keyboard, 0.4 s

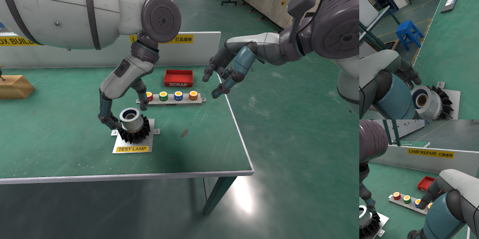R 89 243 347, -57 81 -14, -23 1 97, 31, tips 22 23 153, 22 94 155, 8 54 93. L -148 324 316, 0 100 0, 76 0 65, 70, tips 22 -13 153, 30 -104 155, 6 -104 155. Camera 422, 0 75 67, 100 0 0

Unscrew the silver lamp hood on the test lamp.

L> d1 f10 e4 x11 thumb 0 -4 0 index 0 6 0 middle 0 5 0
